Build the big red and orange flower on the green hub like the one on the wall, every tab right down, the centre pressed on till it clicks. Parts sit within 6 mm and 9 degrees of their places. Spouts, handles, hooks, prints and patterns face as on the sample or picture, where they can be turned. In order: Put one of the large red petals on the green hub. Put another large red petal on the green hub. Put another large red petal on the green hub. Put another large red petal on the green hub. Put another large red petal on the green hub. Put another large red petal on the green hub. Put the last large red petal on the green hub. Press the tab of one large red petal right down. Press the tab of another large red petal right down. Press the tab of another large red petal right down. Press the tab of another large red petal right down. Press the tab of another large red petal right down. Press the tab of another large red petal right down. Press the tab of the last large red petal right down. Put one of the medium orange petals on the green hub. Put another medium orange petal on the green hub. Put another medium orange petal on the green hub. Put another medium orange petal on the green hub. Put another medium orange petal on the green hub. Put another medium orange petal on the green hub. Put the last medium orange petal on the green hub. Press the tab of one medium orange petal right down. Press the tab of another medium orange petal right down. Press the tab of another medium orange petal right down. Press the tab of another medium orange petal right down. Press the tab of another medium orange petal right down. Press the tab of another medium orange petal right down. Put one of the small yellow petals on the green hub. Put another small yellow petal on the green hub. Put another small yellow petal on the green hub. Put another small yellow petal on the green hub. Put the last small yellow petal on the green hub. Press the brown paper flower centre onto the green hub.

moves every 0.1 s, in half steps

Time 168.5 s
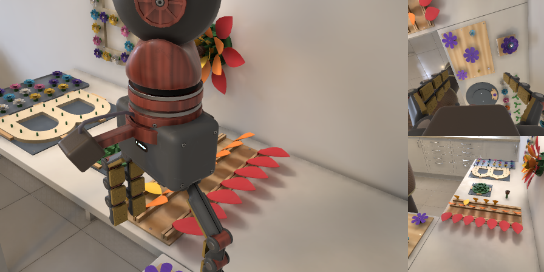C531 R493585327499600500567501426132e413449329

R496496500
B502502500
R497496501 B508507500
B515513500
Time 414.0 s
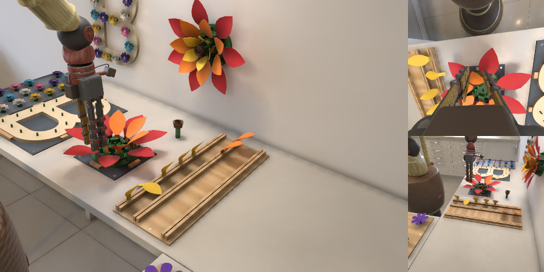C531 R433640472508599490423512563035e389501412

R501506498
R501506498
R500508500
R500508500
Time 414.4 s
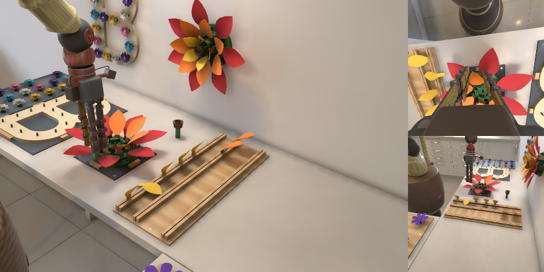C531 R433641472508599490423512563035e390501412

R500506500500500500500
R502506501
R502508501
R503506499
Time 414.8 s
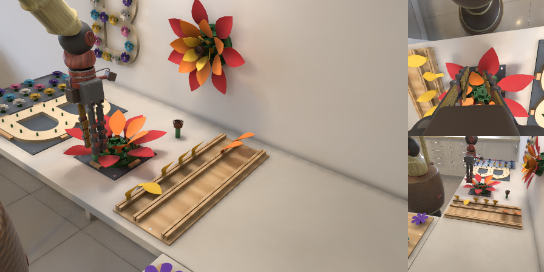C531 R433643472508599490423513563035e390502414

hold
R501500498
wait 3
R501500498500500500519
hold
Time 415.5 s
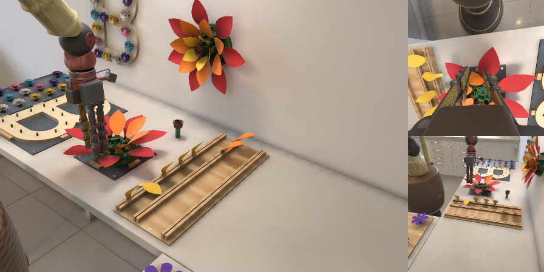C531 R433644472508599490423512563035e390502414

hold
hold
R499496497
hold
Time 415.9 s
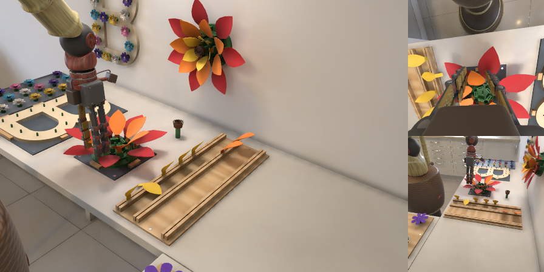C531 R434644472508599490423513563053e391502414

hold
hold
hold
hold
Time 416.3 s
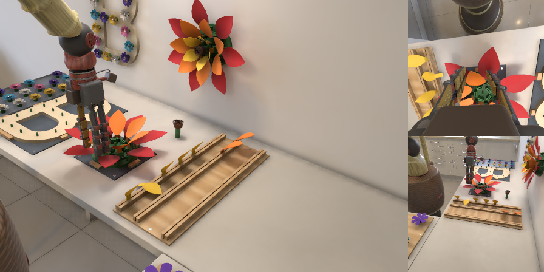C531 R433644472508599490423513563054e390502414

R498478495
R499458493500506500500
R517454497502534501500
R542464500502564501500
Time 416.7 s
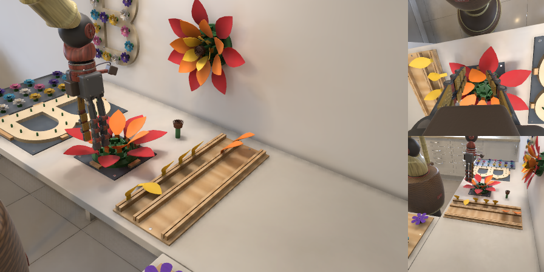C531 R434638472508599490426512567054e389500411

R559476506502584501500
R565482507501592498500
R564484504501594498500
R563482503501594498500
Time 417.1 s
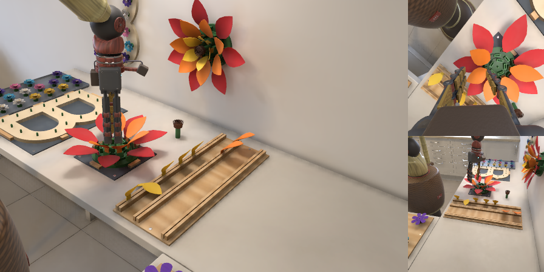C531 R448633474499599488490512599054e397501415

R563484503501594498500
R564486506502594496500
R565490507500594496500
R564492504499594497500
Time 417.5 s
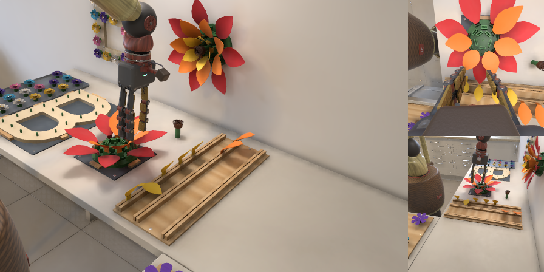C531 R460631475494599491550511586054e406504418

R566492505501594498500
R564494506501594498500
R564494506500594496500
R564496506499594497500
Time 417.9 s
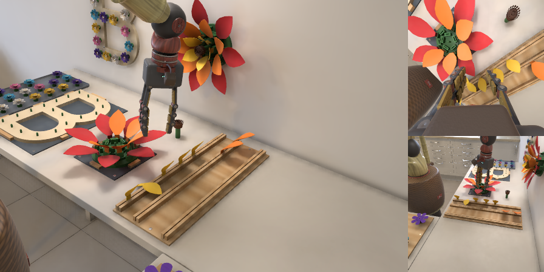C531 R477630477490599497597511523054e415507420

R566496505499594497500
R566498505498594499500
R564498506498594499500
R564498506499594497500
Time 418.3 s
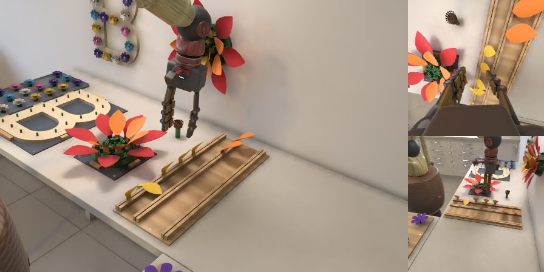C531 R491630479490599502588510453054e424511422

R564498506499596497500
R564498506500596500500
R565500507500594500500
R565502507500594500500
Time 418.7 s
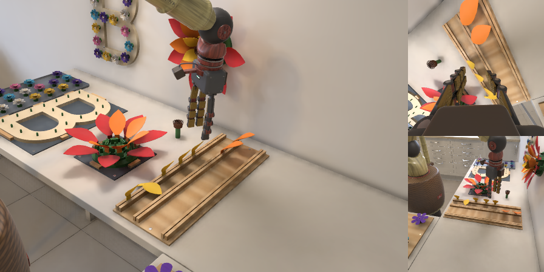C531 R504631481492600506543509410054e432516423

R564500506500594500500
R563500503500594500500
R562500505500592500500
R559502506502588501500
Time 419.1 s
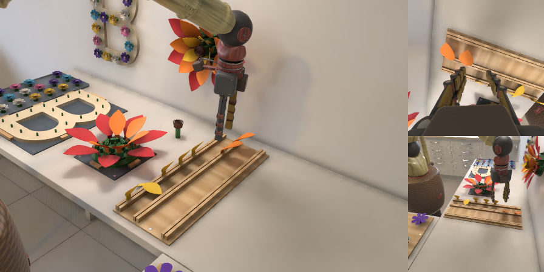C531 R520632483498600509465507406054e439521425

R553504505502578501500
R544506505500566500500
R529512505500546500500
R516518503501526498500
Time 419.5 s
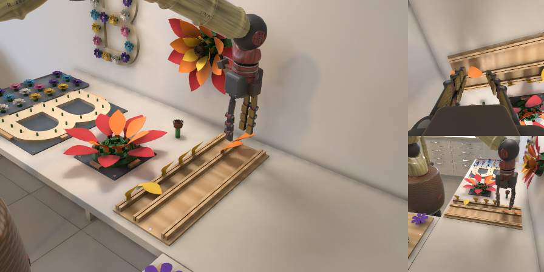C531 R530634484501600509425506434054e445527427

R504512500501512498500
R500502500
Re504522502
hold
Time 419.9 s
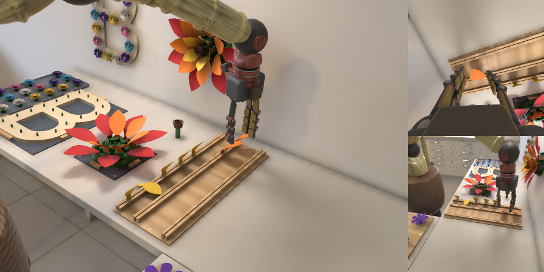C531 R531636484502600509422507438054e446529427

hold
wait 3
R496496498
R496496500
R496496500
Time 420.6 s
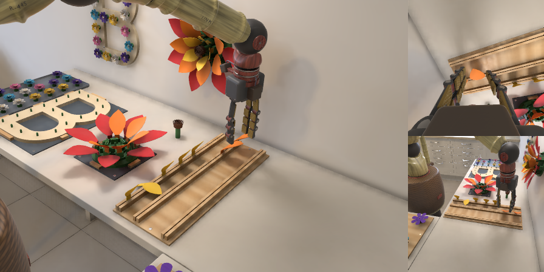C531 R531636484502600509422507438054e445529427

hold
hold
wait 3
R498510499
R497524501500502500500
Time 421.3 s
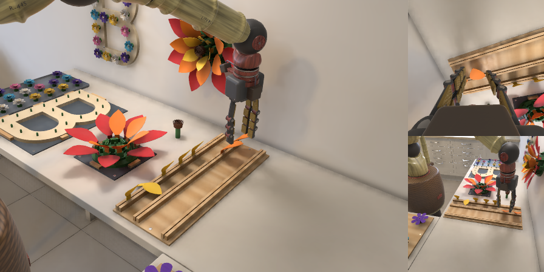C531 R531637485502600509422507438054e446529427

R497534501501502503500
R496532503501502503500
R495528502
R491518505
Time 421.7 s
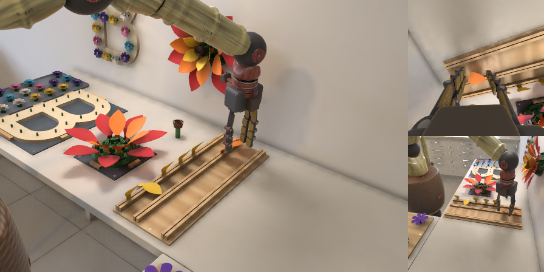C531 R531645485500600509421506439054e447533428

R492510503
hold
hold
R499498497
hold
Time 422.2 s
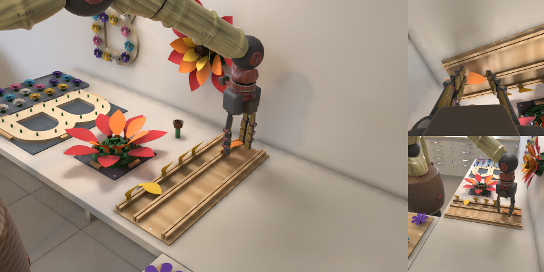C531 R530646486501600509421506439054e447533429

Re502518505
hold
hold
hold
R498496499500500500480
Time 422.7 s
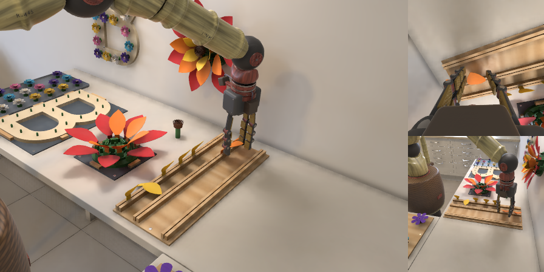C531 R530646486501600509421506439054e447534429

hold
hold
hold
hold
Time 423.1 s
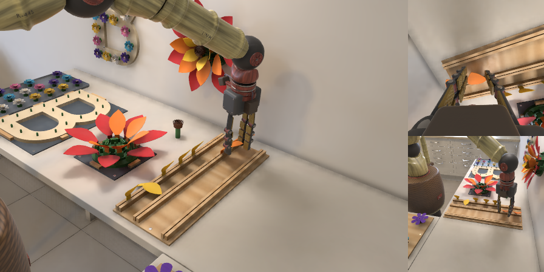C531 R530646486501600509421506439046e447534429

hold
hold
hold
hold
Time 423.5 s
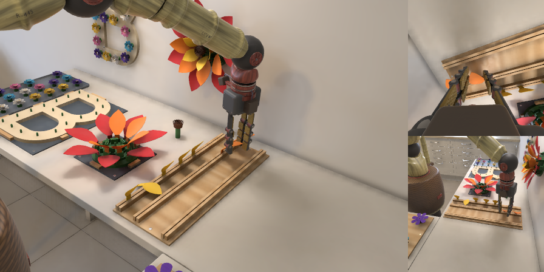C531 R530646486501600509420506440037e447534429

hold
hold
hold
R496476498500498500500
